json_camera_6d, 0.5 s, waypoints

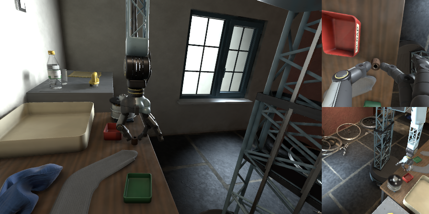R -108 119 686, -8 93 35, 97 0 24, 22, tips 0 -24 175, 30 105 171, 0 22 177, -30 105 171. Base. Camera 400, 8 -93 -35
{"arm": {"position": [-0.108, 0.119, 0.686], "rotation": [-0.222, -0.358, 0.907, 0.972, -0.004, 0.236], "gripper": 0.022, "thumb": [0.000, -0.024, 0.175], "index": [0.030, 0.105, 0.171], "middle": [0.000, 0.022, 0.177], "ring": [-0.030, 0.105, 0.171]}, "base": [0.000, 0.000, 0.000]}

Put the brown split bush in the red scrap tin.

{"arm": {"position": [-0.112, 0.064, 0.670], "rotation": [-0.051, -0.355, 0.934, 0.995, 0.060, 0.078], "gripper": 0.007, "thumb": [0.000, -0.017, 0.173], "index": [0.030, 0.095, 0.176], "middle": [0.000, 0.013, 0.174], "ring": [-0.030, 0.096, 0.176]}, "base": [0.000, 0.000, 0.000]}
